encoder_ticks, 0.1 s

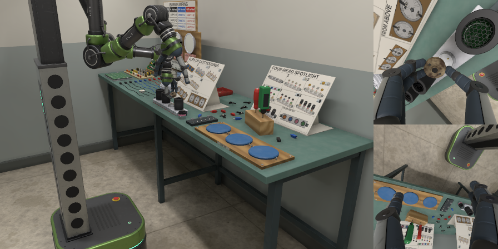R joints 55 -10 135 0 -90 -170, 279 -479 1128, 4 14 -99, -46 88 10, 126, tips 0 -75 146, 12 74 147, -12 74 147. L joints -20 13 70 13 -90 55, 538 80 898, 35 24 -90, -72 -54 -43, 35, tips 0 26 145, 12 -27 146, -12 -26 146. Torso joints 826. Base. Camera -251 -1620 1380, 43 83 -34, 88 -47 -2
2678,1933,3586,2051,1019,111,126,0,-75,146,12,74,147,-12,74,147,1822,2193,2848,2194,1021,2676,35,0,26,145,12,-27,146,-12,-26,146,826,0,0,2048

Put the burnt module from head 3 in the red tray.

2677,1933,3585,2050,1019,111,126,0,-75,146,12,74,147,-12,74,147,1816,2142,2922,2102,994,2397,20,0,17,142,12,-19,144,-12,-19,144,826,0,0,2048
